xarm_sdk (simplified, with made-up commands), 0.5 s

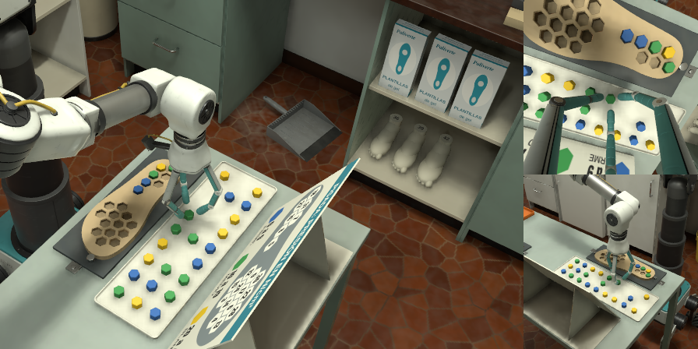R 469 -3 35, 0 0 -100, 19 98 0, 32, tips 0 -22 199, 19 11 200, -19 11 199. Camera 980 -755 1143, -29 61 -74, 86 51 9
arm.set_servo_cartesian([468.8, -3.2, 35.4, 179.9, 0.1, 169.0])
arm.set_gripper_position(154)
arm.move_thumb(0.0, -22.4, 199.3)
arm.move_index(19.2, 11.3, 199.8)
arm.move_middle(-19.1, 11.2, 199.0)

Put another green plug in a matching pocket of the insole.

arm.set_servo_cartesian([469.2, -4.0, 20.9, 179.8, 0.3, 169.0])
arm.set_gripper_position(108)
arm.move_thumb(0.0, -17.4, 199.3)
arm.move_index(14.2, 8.3, 198.8)
arm.move_middle(-16.1, 9.2, 199.0)
